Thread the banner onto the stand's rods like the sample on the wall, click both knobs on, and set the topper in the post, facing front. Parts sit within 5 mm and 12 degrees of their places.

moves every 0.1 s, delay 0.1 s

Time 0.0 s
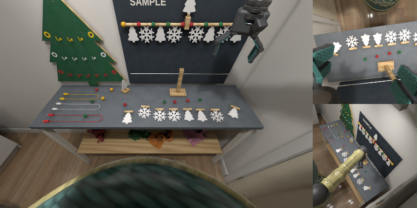C548 R573556361500600501410500543112e616470253 E524548

hold
B499500497
B498500489
B495500477
B492500466
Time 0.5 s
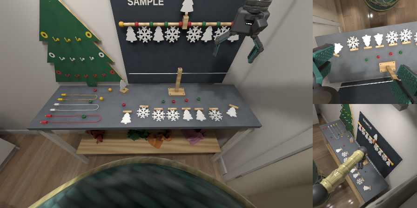C548 R573556361500600500410500543112e616470252 E524548

R501499498 B491500456
B489501447
R501500499 B487501439
B485501433
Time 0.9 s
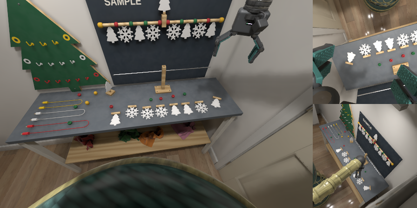C548 R573556361500600500410500543112e616470252 E524548

B484501428
B483501425
B483501424
B483501424
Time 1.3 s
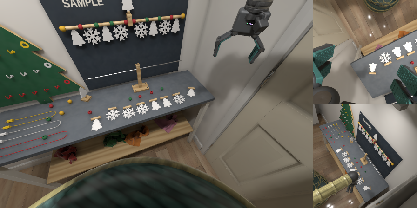C548 R574556361500600501410500543112e616470252 E524548

B484501425
B485501429
B486501435
B487501442
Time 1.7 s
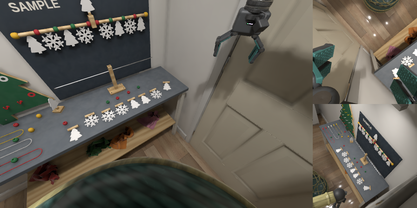C548 R574556361500600501410500543112e616470252 E524548

B489501450
R499500501 B491501460
B493501470
R498500502 B496500481
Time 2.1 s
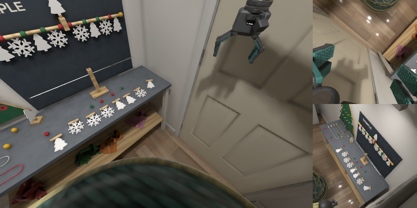C548 R573556361500600501410500543112e616470252 E524548

B498500492
B491500498
B478500500
B464500502
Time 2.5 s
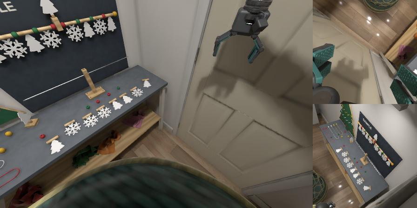C548 R573557361500600500410500543112e615470251 E524548

B454500502
B451500502
R499501501 B455500502
B465500502
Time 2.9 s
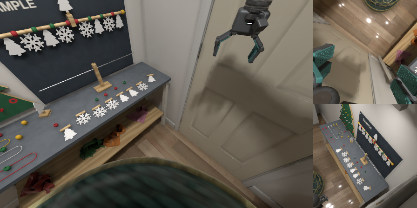C548 R573556361500600501410500543112e616470253 E524548

B479500501
B493500502
B499500506
R501501502 B500500511
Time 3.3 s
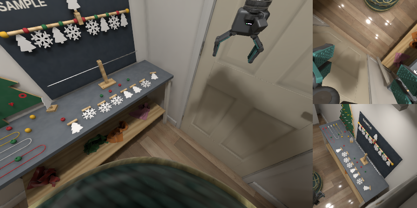C548 R573556361500600501410500543112e615470252 E524548

B500500518
B501500526
R499501502 B501500533
R499501502 B500500538
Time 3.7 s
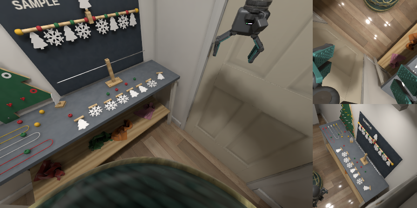C548 R573556361500600501410500543112e616470253 E524548

R498500500 B500500544
B500500550
R499500501 B500500556
B500500561
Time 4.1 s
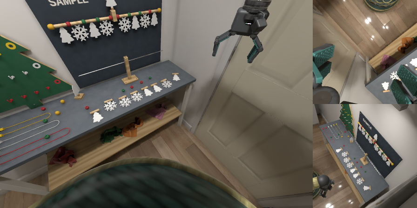C548 R573556361500600501410500543112e615470253 E524548

B500500565
B500500568
B500500572
R499500501 B500500576
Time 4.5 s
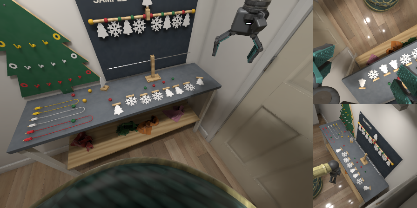C548 R573556361500600501410500543112e615470253 E524548

B500500578
B500500580
B500500582
B500500583
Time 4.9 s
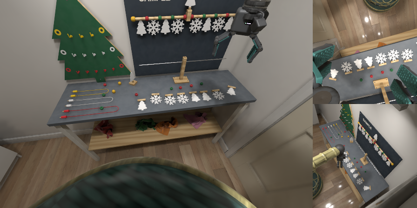C548 R573556362500600500410500543112e615470253 E524548

B500500583
B500500583
B500500582
B500500581
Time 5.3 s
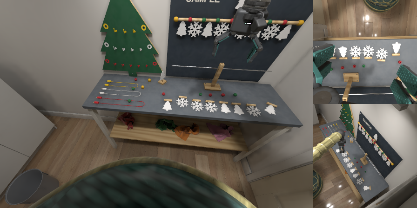C548 R573556362500600500410500543112e615470253 E524548

B500500579
B500500577
B500500574
B500500570
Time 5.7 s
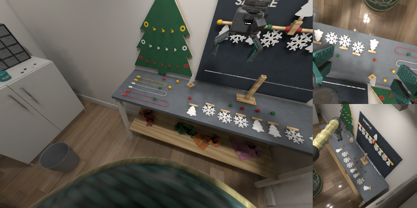C548 R573556362500600500410500543112e615470253 E524548

B500500566
R500500499 B500500563
B500500558
B500500553
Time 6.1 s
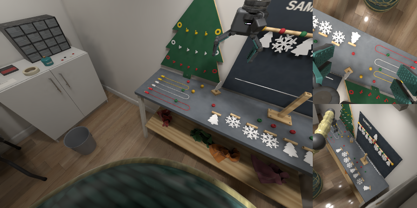C548 R573556361500600500410500543112e615470253 E524548

B500500547
B500500541
B500500535
R501499499 B500500529
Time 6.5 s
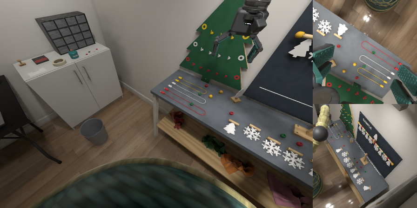C548 R573556361500600500410500543112e615470253 E524548

B500500523
B500500517
R501500499 B500500510
hold
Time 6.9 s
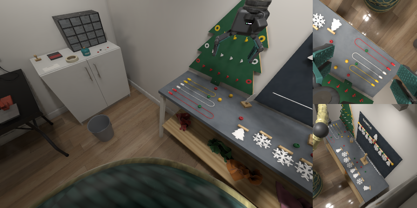C548 R573556361500600500410500543112e616470252 E524548

hold
hold
E490497
E467491
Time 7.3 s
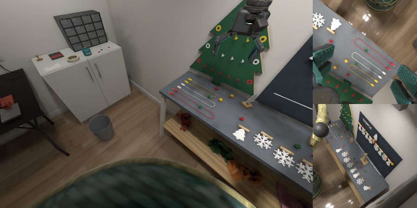C548 R572556362500600501409500542112e616470253 E524548

E435482
E402474
E376467
E361462
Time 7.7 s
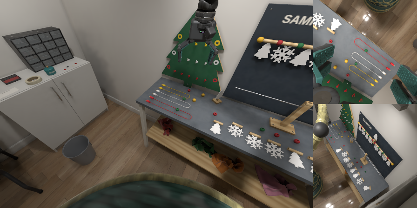C542 R520558378500600501400500507112e600472293 E503543

E357461
R499500500 E366463
E386469
E416477
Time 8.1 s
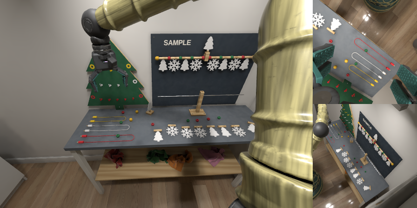C533 R433562364500600500413500450112e547475338 E469533

E451487
hold
hold
hold
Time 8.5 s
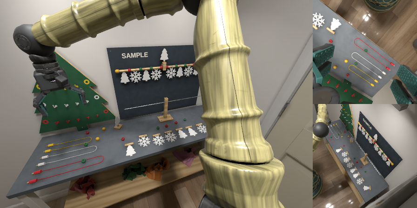C530 R411563351500600500423500436112e527476344 E459531

hold
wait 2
R497504502501496498460
R494510507501492495460
R488520513502486491460
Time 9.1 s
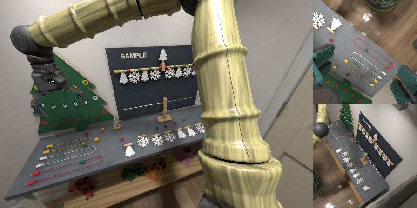C530 R410564352502600501426502433099e523477345 E459531

R483528519503480488460
R479534523503476485473e447522511
R477537525504473483500e442527510
R476539527505471482500e442528505
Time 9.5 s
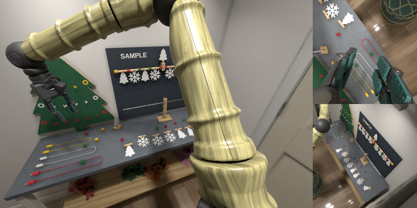C530 R402577361520598508453517414040e502487350 E459531

R476539527505471483500e444528501
R475539527504471483500e447529499
R476539527505471483500e449530497
R476539527505471483500e453531495
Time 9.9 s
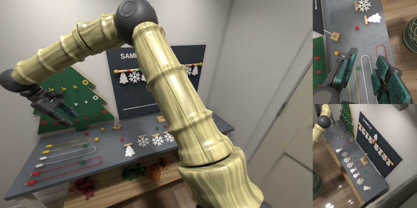C530 R392594373538589526500528404040e478500351 E459531

R475538527505471483500e456531493
R475538527505471483500e459531493
R476538528505471483500e463530493
R475538528505470483500e467530492
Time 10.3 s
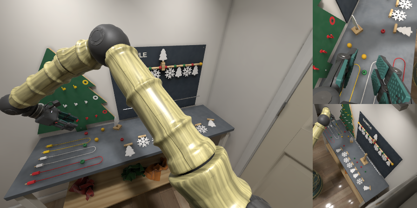C530 R381611386544575549548527416040e460514348 E459531

R475538528505470483500e470530493
R476538527505471483500e474529494
R478537527504473485500e478528496
R483535526503477487500e485525499
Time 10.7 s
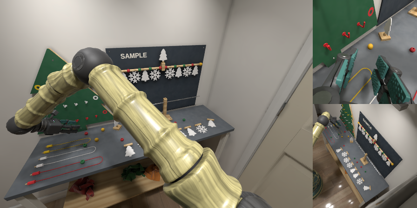C530 R371628398536561571584512447040e448528346 E459531

R489531525503481490500e491521502
R496526523502487494500e496516505
R502520519501492497500e500512507
R504513514501496499500e502507506
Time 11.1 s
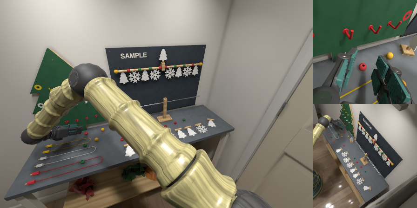C530 R367641409527554580595501468040e445536348 E459531

R503509508501498499500
hold
hold
hold
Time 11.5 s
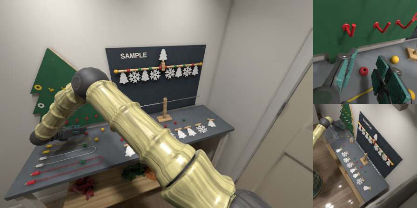C530 R368644412525553581596500471040e445538349 E459531

hold
R500500501
R501502501
R502503502
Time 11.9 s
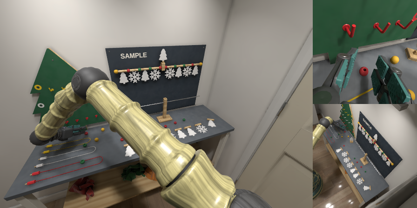C530 R368644412525553581596500471040e445538349 E459531

R502503503
R502503503
R502503502
R502503502
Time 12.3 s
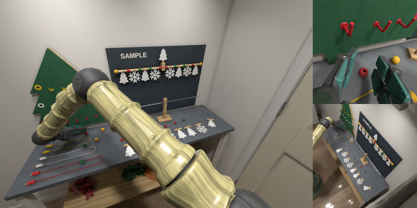C530 R369646413525553581596500471040e445539349 E459531

R502503503
R502503503
R502504503
R502504503
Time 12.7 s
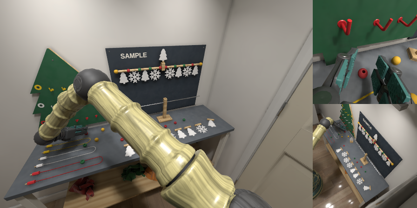C530 R370647415525553581596500471040e445540350 E459531

R502503503
R502503502
R502504502500500501500
R502504503
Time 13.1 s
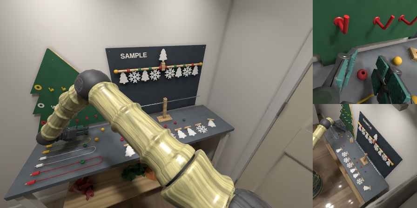C530 R371649416525553581596500471040e446541351 E459531

R503503503
R502503502
R501504501e502504504
R500504500
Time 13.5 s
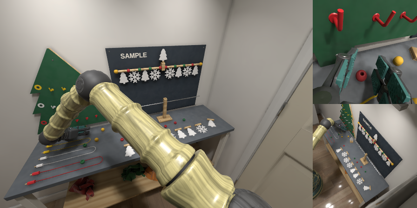C530 R372650417525553581596501471040e446542352 E459531

R500504501
R500504500
R500505500
R500505500
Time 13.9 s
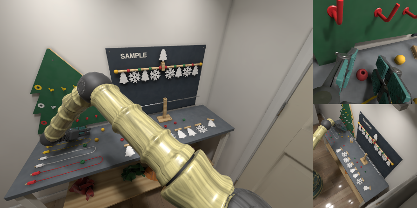C530 R372653417525553581596501471040e446543352 E459531

R500504500
R500504499
R500500500
hold
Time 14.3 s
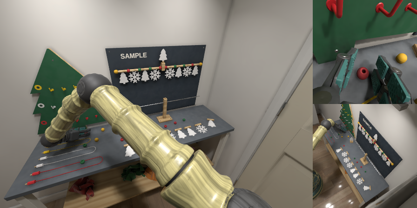C530 R372654418525553581596500471040e445544352 E459531

hold
R500500499
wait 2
R500500499500500500480
hold
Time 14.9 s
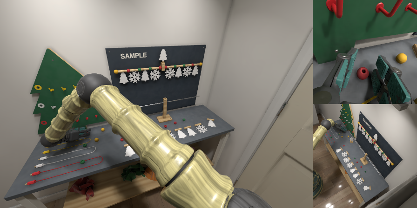C530 R372654417525553581596500471040e445544352 E459531

hold
hold
R500499500
R499497497499500500496
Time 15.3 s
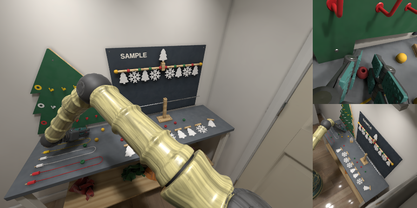C530 R372654417525553581596500471023e445544352 E459531

R498493492
R496487484
R493482478
R493481476e498486490
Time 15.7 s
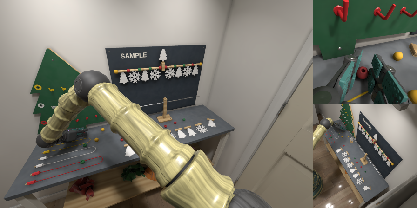C530 R370649411524553581596500471023e444539349 E459531

R494484479e499488492
R497491488e499493495
R499497497
hold
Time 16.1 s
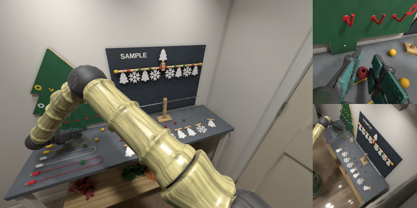C530 R368644405525554581596500471023e444536347 E459531

hold
R506498501499500503500
R513496503496501507500
R523494507493503513500
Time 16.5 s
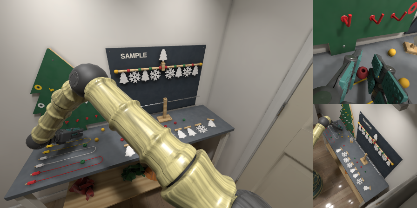C530 R371644406522556579595504470023e448532349 E459531

R531493509490504517500e547473531
R534492509489504518500e556474535
R533491509489504518500e558476532
R532492508490504518500e559480530
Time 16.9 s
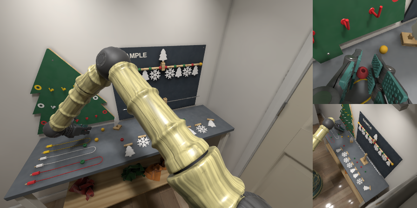C530 R385640409509572569589525463023e470521361 E459531

R531491508490504518500e560484528
R531492508490504517500e561489526
R530492508490503517500
R529493508491503517500
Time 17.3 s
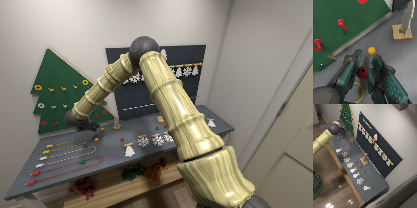C530 R398637412492581558578542453023e497516372 E459531

R529493507491503516500
R528492507491503515500e563505519
R528492508491503515500
R527493508491503515500
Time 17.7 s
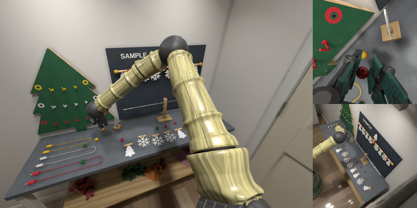C530 R411634415474584548564553444023e524517380 E459531

R526493507491503515500
R526493507492503515500e562518510
R526492507492503515500e562522508
R527493507492503515500
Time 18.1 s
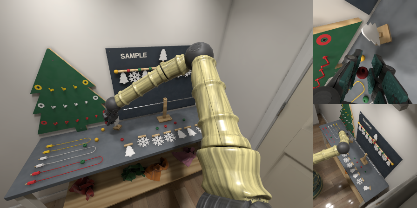C530 R423630418456581540548558434023e551524383 E459531

R527493507492503515500
R526493507491503515500
R525492507492503514500
R520494505494502512500
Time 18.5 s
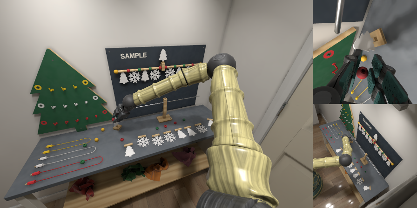C530 R434627421440573533531558425023e576535382 E459531

R514496503495502509500
R507498502
R502499501
hold
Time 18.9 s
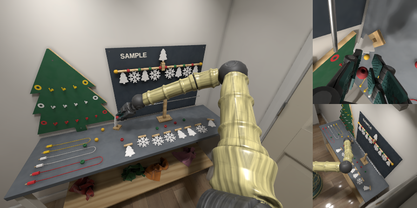C530 R439626422435570530525557422023e584539381 E459531

hold
R496497502
R490493505
R483488509e484492503
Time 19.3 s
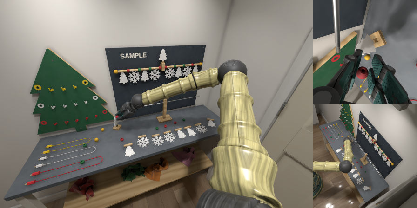C530 R436625423435570530525557422023e581538381 E459531

R480485512500499500500
R486487514
R497490513500500501500
R512494511
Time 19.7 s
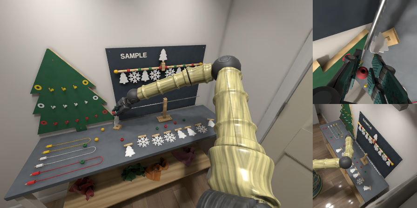C530 R431620429435570530526557422023e576534382 E459531

R522497510
R520499507
R514499504
R506500501
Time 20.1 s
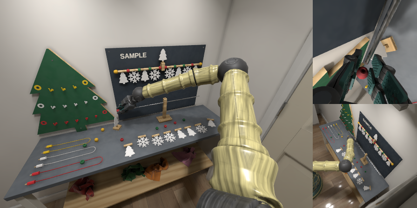C530 R439619433434569530525558422023e584537380 E459531

hold
hold
R500500500
R501499501
R502499501
